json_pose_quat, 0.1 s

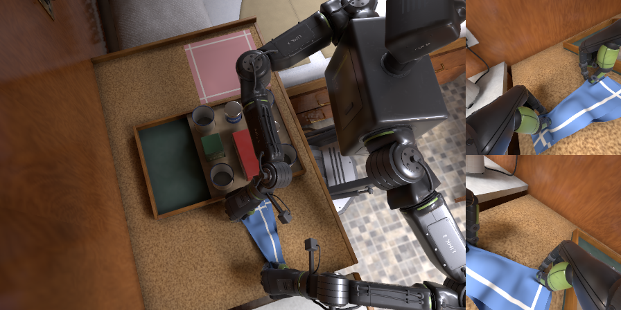R 391 276 15, -5 15 -99, 96 29 0, 0, tips 15 40 124, 16 55 125, 7 45 63, -10 43 56, -22 42 51. L 325 417 16, 6 -30 -95, -99 -15 -2, 0, tips 16 -38 125, 18 -51 126, 6 -45 63, -10 -43 56, -22 -41 51. Base. Camera 428 395 969, -3 -32 -95, -100 9 0
{"right": {"position": [0.391, 0.276, 0.015], "rotation": [0.065, -0.596, -0.799, -0.048], "gripper": 0.000, "thumb": [0.015, 0.040, 0.124], "index": [0.016, 0.055, 0.125], "middle": [0.007, 0.045, 0.063], "ring": [-0.010, 0.043, 0.056], "little": [-0.022, 0.042, 0.051]}, "left": {"position": [0.325, 0.417, 0.016], "rotation": [0.095, 0.748, -0.646, 0.123], "gripper": 0.000, "thumb": [0.016, -0.038, 0.125], "index": [0.018, -0.051, 0.126], "middle": [0.006, -0.045, 0.063], "ring": [-0.010, -0.043, 0.056], "little": [-0.022, -0.041, 0.051]}, "base": [0.000, 0.000, 0.000]}

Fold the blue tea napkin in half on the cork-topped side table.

{"right": {"rotation": [0.064, -0.592, -0.802, -0.046], "thumb": [0.015, 0.043, 0.122], "index": [0.017, 0.051, 0.123], "ring": [-0.010, 0.042, 0.057], "little": [-0.022, 0.042, 0.052]}, "left": {"rotation": [0.097, 0.748, -0.645, 0.121], "thumb": [0.017, -0.056, 0.118], "index": [0.019, -0.037, 0.119], "middle": [0.006, -0.045, 0.064], "ring": [-0.010, -0.043, 0.057], "little": [-0.021, -0.041, 0.052]}}
